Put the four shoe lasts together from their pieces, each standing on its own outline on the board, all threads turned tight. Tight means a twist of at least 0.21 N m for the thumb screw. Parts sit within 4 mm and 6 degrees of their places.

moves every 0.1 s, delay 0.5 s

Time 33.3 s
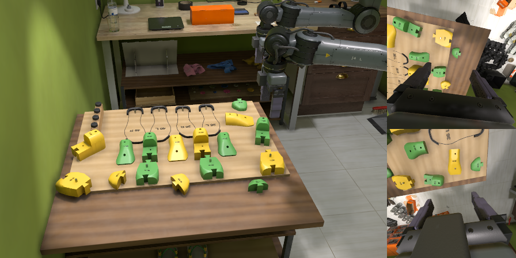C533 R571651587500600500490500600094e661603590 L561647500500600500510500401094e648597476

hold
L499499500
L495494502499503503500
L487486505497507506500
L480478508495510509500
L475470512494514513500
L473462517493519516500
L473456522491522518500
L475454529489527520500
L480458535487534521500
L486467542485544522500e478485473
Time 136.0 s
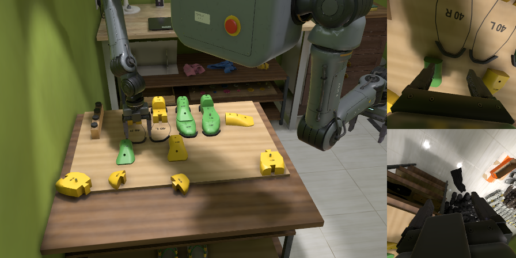C533 R653684515500600500572500430094e585637455 L444704550500600499599500515078e429571591

hold
hold
hold
hold
L501512499500500500487
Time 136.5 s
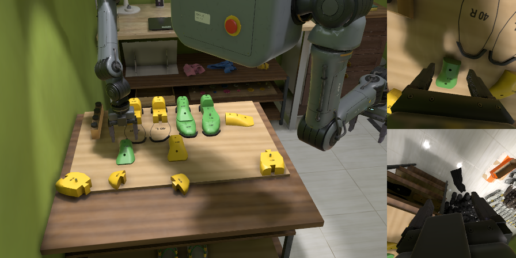C533 R653684515500600500572500430094e585637455 L434706547500600500599500516078e427573588

L501524498
L502527497e504524493
L500523499
L500513501
hold
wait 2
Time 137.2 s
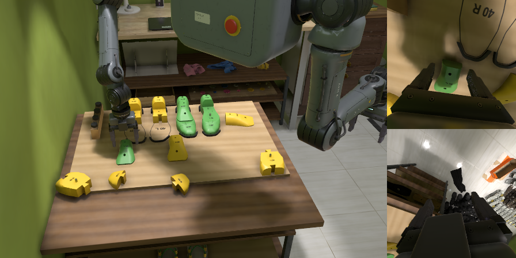C533 R653684515500600500572500430094e585637455 L434714546500600500599500516078e428579586

hold
hold
L500500499500500500460
L500500500500500500460
L500500500500500500460
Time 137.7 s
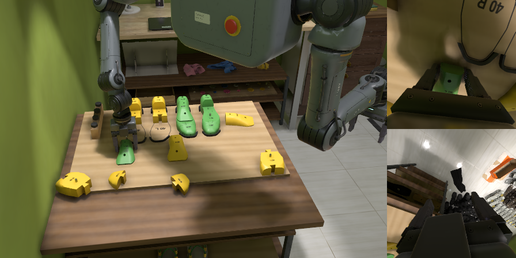C533 R653684515500600500572500430094e585637455 L434717546500600500599500516065e429582585

L500500500500500500490
L500500500500500500490
L500500500500500500490
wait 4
L501488501
L506476504
L519471515
L534472525
L544480532
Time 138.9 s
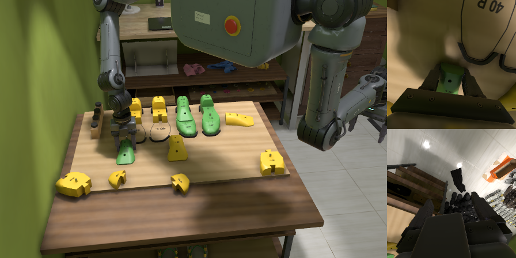C533 R653684515500600500572500430094e585637455 L434717546500600500599500516052e429582585

L548489535
L550493536
L551493537500499500500
L551492537
L550492537
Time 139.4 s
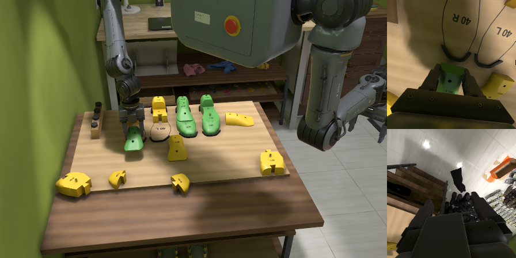C533 R653684515500600500572500430094e585637455 L448704556500600500599500516052e430569592

L550493537
L550493537
L550493536500499500500
L549492536
L549492536
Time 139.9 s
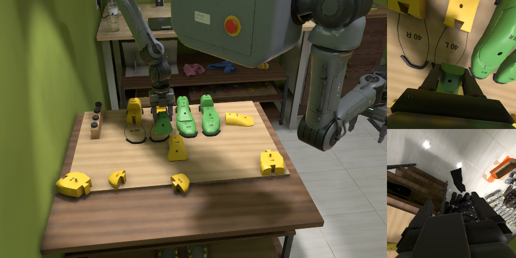C533 R653684515500600500572500430094e585637455 L473700574500600500599500517052e433567596

L549494536e530525511
L544504532e533525510
L537513527500500500500
L522520515
L508521506
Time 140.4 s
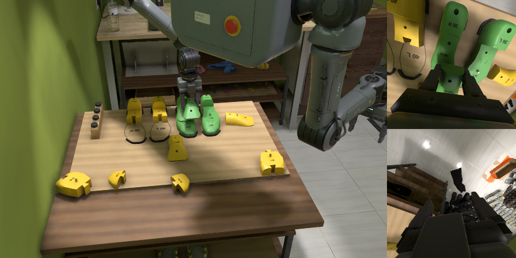C533 R653684515500600500572500430094e585637455 L501696594500600500598500518052e441578600

L500514501
hold
hold
hold
hold
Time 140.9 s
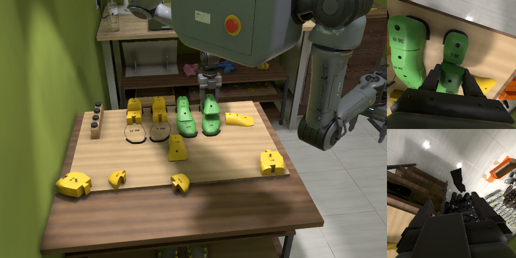C533 R653684515500600500572500430094e585636455 L520702607500600500598500518052e457591603

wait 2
L498501502499499500500
L497503504
L498505504
L500507501
L500509500
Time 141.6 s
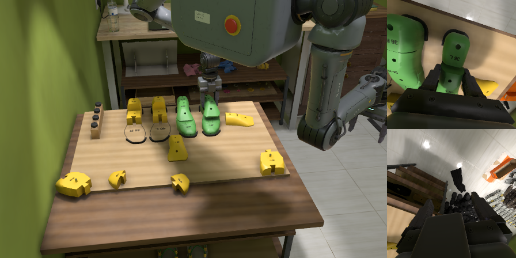C533 R653684515500600500572500430094e585636455 L520704607500600500598500518052e458593603

L500509500
L500505500
hold
hold
L500502500500500500510
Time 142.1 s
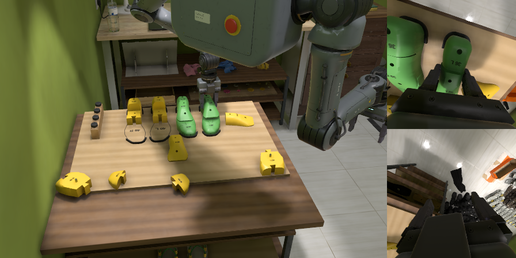C533 R653684515500600500572500430094e585636455 L519707609500600499598500519052e458594603

L500502500500500500504
hold
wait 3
L500499500
hold
L500493500
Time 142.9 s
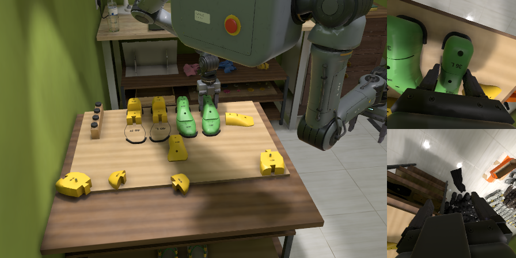C533 R653684515500600500572500430094e585636455 L519709609500600499598500519062e459595602

L500482500
L503473495
L509468484500501500500
L517475470500502500500
L524490458500502500500
L528502450500502500500
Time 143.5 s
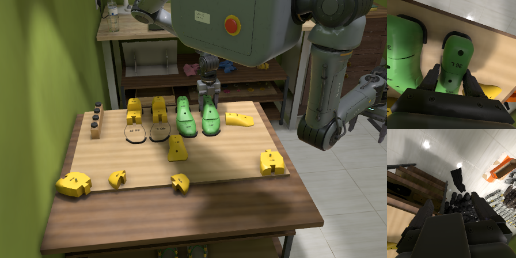C533 R653684515500600500572500430094e585636455 L519708608500600499598500519056e458594602

L530505447500502500500
L529505447500502500500
L529505447500503500500
L530505447
L530505447500502500500
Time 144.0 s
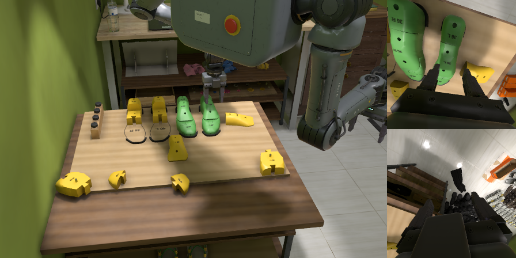C533 R652684515500600500572500430094e585636455 L526695596501600500599499517056e459593603

L530505446500503501500e549523486
L530504446e560512494
L531504448500502500500e566503495
L529504448500503500500e569498491
L528504448e567498483
